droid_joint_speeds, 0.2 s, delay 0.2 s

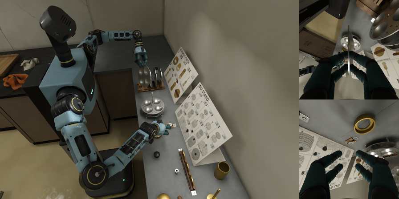R joints 26 60 -52 115 59 -36 -93, 486 -139 131, 48 55 -69, -75 67 1, 31, tips 19 -24 131, 19 24 131, -19 23 131, -19 -23 131. L joints 26 84 -27 96 -55 82 34, 424 343 271, 3 -66 -75, 89 37 -29, 0, tips 18 5 131, 19 -7 131, -19 -6 131, -19 6 130. Torso joints 831. Base. Camera 349 -734 945, 8 72 -69, 99 -15 -5

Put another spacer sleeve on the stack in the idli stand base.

[-0.35, 0.34, 0.27, -0.09, -0.42, 0.23, 0.81, 0.72, 0.000, 0.000, 0.000, 0.000, 0.000, 0.000, 0.000, 0.000, 0.000, 0.000, 0.000, 0.000, -0.14, 0.35, -0.27, 0.24, 0.88, -0.50, -0.04, 1.00, 0.000, 0.000, 0.000, 0.000, 0.000, 0.000, 0.000, 0.000, 0.000, 0.000, 0.000, 0.000, 0.000, 0.000, 0.000, 0.00]
